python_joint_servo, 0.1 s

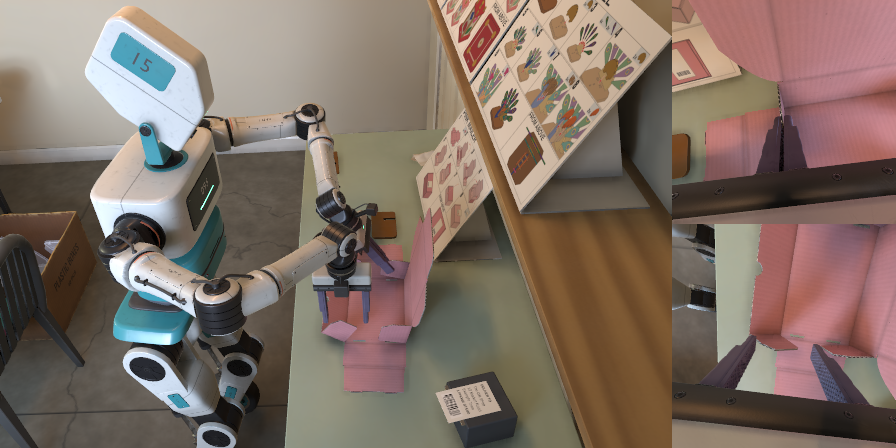R joints 100 35 -102 93 -80 80 -38, 492 -141 96, 0 8 -100, 100 8 1, 84. L joints 90 26 -105 100 -128 71 88, 576 92 46, 56 3 -83, 5 -100 0, 2. Torso joints 370. Base. Camera 671 -1124 1171, -15 77 -62, 99 14 -6
right.servo_j([1.739, 0.604, -1.775, 1.616, -1.390, 1.389, -0.665])
right.gripper.move(0.084)
left.servo_j([1.565, 0.449, -1.828, 1.745, -2.235, 1.243, 1.536])
left.gripper.move(0.002)
torso.move(0.370)
base.move(0.000, 0.000, 0.000)

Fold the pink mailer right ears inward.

right.servo_j([1.722, 0.596, -1.784, 1.600, -1.403, 1.384, -0.678])
left.servo_j([1.557, 0.446, -1.831, 1.733, -2.228, 1.234, 1.528])
left.gripper.move(0.000)
